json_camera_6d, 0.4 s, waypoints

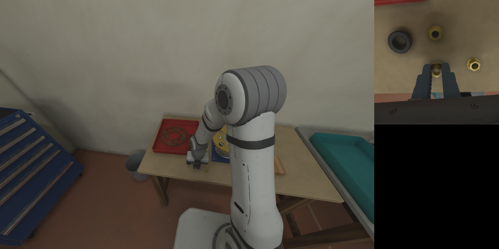R 55 247 728, 0 74 68, 100 6 -6, 14. Base. Head 10 42. Camera 703, 0 -74 -67
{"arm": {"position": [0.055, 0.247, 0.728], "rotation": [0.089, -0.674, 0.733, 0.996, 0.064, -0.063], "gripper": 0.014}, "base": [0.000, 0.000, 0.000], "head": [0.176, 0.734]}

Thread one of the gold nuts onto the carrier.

{"arm": {"position": [0.086, 0.173, 0.696], "rotation": [-0.507, -0.578, 0.640, 0.862, -0.342, 0.374], "gripper": 0.000}, "base": [0.000, 0.000, 0.000], "head": [0.174, 0.732]}
